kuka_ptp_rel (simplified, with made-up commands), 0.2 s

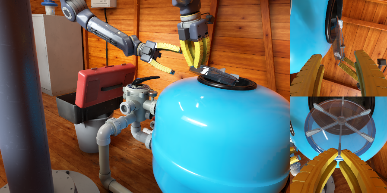R joints 41 24 -68 86 56 -83 69, 613 -99 692, 34 8 -94, 24 -97 0, 3. L joints 18 23 -56 73 -1 15 -50, 589 26 684, 66 -72 -19, 34 7 94, 72. Camera 229 -725 804, 28 90 -32, 96 -28 5

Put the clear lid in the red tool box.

R: PTP_REL {A1 -0.50, A2 0.70, A3 -0.02, A4 1.55, A5 -0.27, A6 -0.49, A7 0.79}
R: GRIP(0.0)
L: PTP_REL {A1 0.47, A2 -0.74, A3 -0.06, A4 -1.77, A5 -0.50, A6 1.79, A7 -0.47}
L: GRIP(71.0)
